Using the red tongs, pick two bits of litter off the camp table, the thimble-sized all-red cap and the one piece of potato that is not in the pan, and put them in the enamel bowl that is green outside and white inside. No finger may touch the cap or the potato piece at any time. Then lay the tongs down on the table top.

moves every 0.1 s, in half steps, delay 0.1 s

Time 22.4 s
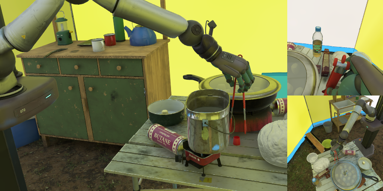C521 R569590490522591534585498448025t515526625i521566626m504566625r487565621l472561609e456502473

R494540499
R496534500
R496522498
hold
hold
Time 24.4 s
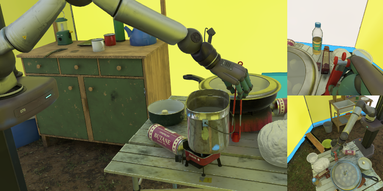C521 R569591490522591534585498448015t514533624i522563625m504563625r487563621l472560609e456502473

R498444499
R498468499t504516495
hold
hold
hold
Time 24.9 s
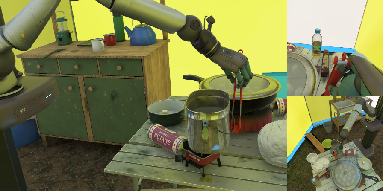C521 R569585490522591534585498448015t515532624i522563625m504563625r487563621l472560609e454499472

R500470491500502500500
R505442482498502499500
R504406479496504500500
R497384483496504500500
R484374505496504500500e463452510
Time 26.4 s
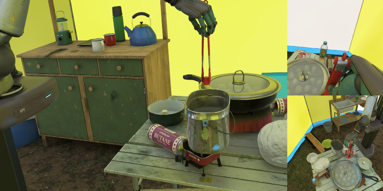C521 R545548521524593527582494443015t515532624i522563625m504563625r487563621l472560609e430475489

R419538605
R421550601
R423558598t504516495
R424564596499500502500e491506558
R424566596
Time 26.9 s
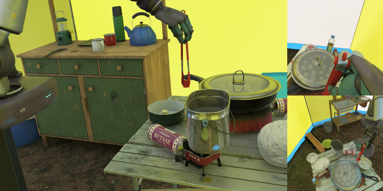C521 R530559542525593526582494443015t516532624i522563625m504562625r487563621l472560609e425474499

R427566595
R431568591498500499500
R442574574
R453578557
R469586534
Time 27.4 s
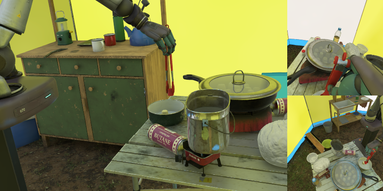C521 R517574559525594525582493443015t516532624i522563625m504562625r487563621l472560609e426478511

R483590516
R493584505e523536543
R497570501
R496556500
R496544498500502500500
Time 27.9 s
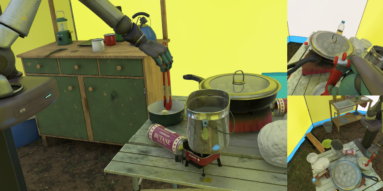C521 R515590561525594525582493443015t516532624i522563625m504562625r487563621l472560609e430484519

R496528498
hold
R498502499
hold
hold
Rt502514496i498489496m500497499
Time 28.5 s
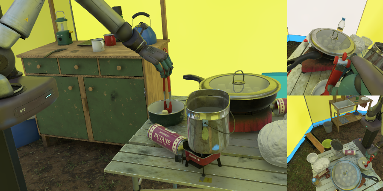C521 R515594561525594524581493442015t516532624i522563625m504562625r487563621l472560609e431486520

Rt501509497i498491497m500498499r500501501
Rt501507499i499493498m500499500
Rt500505499i500494499
Rt500505499i500495499m500501500
R496494498t500505499i500496499
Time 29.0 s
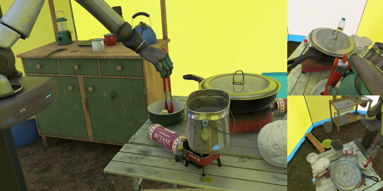C521 R515594561525594524581493442018t515530625i521564626m504563625r487564621l472560609e431486520

R496476498t500505499
R496454498t501505499
R498430499t501505499i499495499
R496416495
R483410476500496500500i499496499m500500501
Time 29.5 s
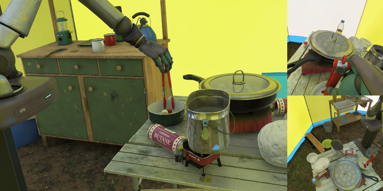C521 R515585561525594524581493442022t515528625i521565626m504564625r487564621l472560609e429482516

R466410451497494501500t501505499
R449430420497492501500i500495499
R437454398496492500500e426442438
R431480384497492501500e425450441
R430494379497494501500m500499499e424456446
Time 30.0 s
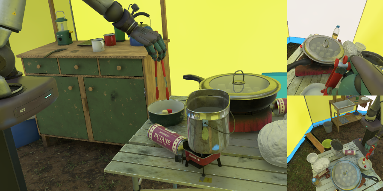C521 R506573546524594524584492446023t515527625i521566626m504565626r487564621l472560609e416470503

R429500376497496501500
R429504376497496501500
R429506376
R429510376499498502500
R431514375499498502500
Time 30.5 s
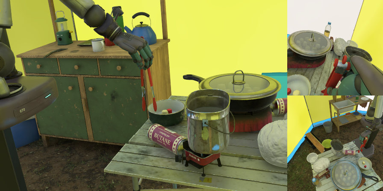C521 R492574521523594523586492449023t515527625i521566626m504565625r487564621l472560609e401464492

R434518374499498502500
R434522374497498501500
R435526377497498501500
R439530386497498501500
R446534396
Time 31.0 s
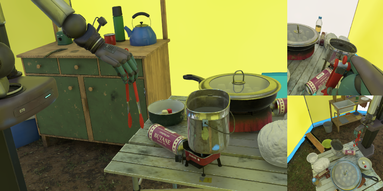C521 R480578495522595523586491450023t515527625i521566626m504565625r487564621l472560609e391462486

R451538403499498502500e506500474
R456546410499498502500e527504469
R459556418499498502500
R467564438
R479564467
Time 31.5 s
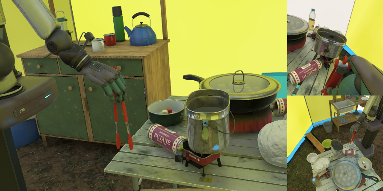C521 R471588478521595522587492451023t515527625i521566626m504565625r487564621l472560609e397463480

R489546486500498500500
hold
hold
hold
hold
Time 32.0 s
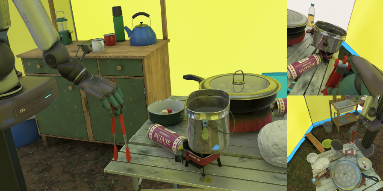C521 R470594476521595522587492452023t515527625i521566626m504565625r487564621l472560609e406465476

R500512496499496502500
R501524494497492505500
R506526510487492509500
R512520533476494512500e534508542
R516514556467496512500e530506574
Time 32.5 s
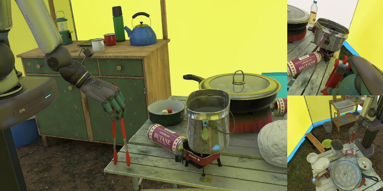C521 R471598477516597517589493455023t515527625i521566626m504565625r487564621l472560609e411466478

R516512565464498513500
R517518572460500513500
R520526580457500514500
R522536588455498513500
R523548591455498513500
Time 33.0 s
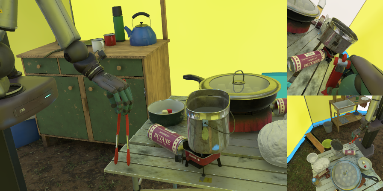C521 R476601491508599490590488459023t515527625i521566626m504565625r487564621l472560609e418470498

R523558591459496510500
R521568587461496509500
R519576582464496509500
R518582574467494508500
R517584567468494506500
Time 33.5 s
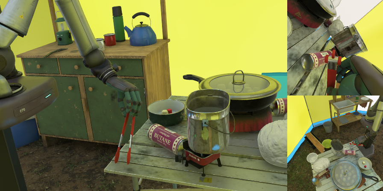C521 R480615508502593463592484465023t515527625i521566626m504565625r487564621l472560609e432485519

R514584556470494507500
R512578547474494507500
R509568536478494507500
R506558528481496506500
R503552520484496505500
